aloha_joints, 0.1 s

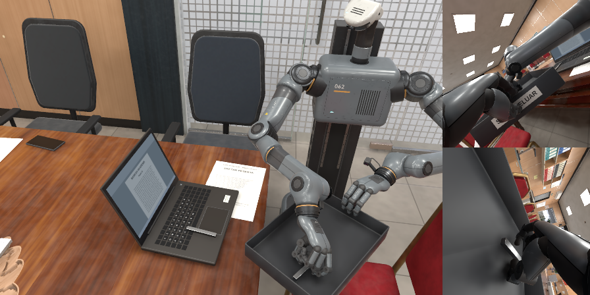R joints 51 35 -42 75 25 -47 1, 797 -178 82, 47 -31 -83, 76 62 19, 17, tips 18 23 108, 26 69 109, 6 44 75, -13 40 67. L joints 40 50 -44 111 -142 27 -153, 565 -43 105, 44 -43 -79, -57 55 -61, 1, tips 17 -43 122, 25 -62 124, 6 -58 124, -14 -59 120. Torso joints 544. Camera 1390 -298 874, -81 -15 -57, -17 98 0
[0.701, 0.873, -0.763, 1.931, -2.472, 0.478, -2.667, 0.01, 0.017, -0.043, 0.122, 0.025, -0.062, 0.124, 0.006, -0.058, 0.124, -0.014, -0.059, 0.120, 0.885, 0.609, -0.734, 1.309, 0.437, -0.824, 0.014, 0.18, 0.018, 0.023, 0.108, 0.026, 0.069, 0.109, 0.006, 0.044, 0.075, -0.013, 0.040, 0.067, 0.544]

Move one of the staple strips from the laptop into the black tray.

[0.686, 0.871, -0.753, 1.938, -2.492, 0.463, -2.663, 0.00, 0.021, -0.072, 0.107, 0.024, -0.045, 0.117, 0.006, -0.045, 0.116, -0.014, -0.055, 0.118, 0.891, 0.614, -0.731, 1.315, 0.444, -0.835, 0.011, 0.18, 0.018, 0.023, 0.108, 0.026, 0.069, 0.109, 0.006, 0.044, 0.075, -0.013, 0.040, 0.067, 0.544]
